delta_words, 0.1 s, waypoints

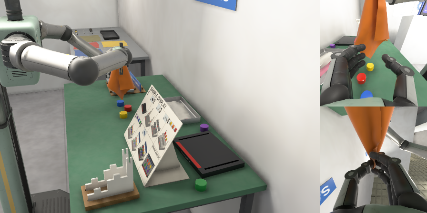R -206 415 1532, -20 18 96, -98 -1 -20, 0, tips 0 -7 146, 23 -1 145, 0 10 149, -23 -1 145. L -248 606 1675, 25 4 -97, -97 0 -25, 39, tips 0 29 145, 23 -27 147, 0 -28 147, -23 -28 147. Base. Camera 1617, 0 43 90, 100 -1 0

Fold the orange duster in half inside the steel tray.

R right 0t500509496i500500500m500491497r500500500 L right 9 up 9 near 9 tipaway 1 cw 7 open 1t500500500i500500500m500500500r500499500 B500500500
